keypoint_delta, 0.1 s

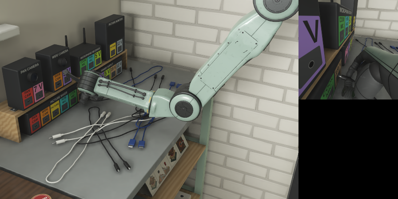R -236 692 1330, -41 83 37, 52 -13 85, 0, tips 22 42 129, 25 66 132, 8 54 76, -14 52 67. Base. Camera 707, 1 46 89, 100 -2 0

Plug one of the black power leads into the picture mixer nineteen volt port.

R498499500498501497503500505t502512494i502488492m500500500r500500501 B500500500
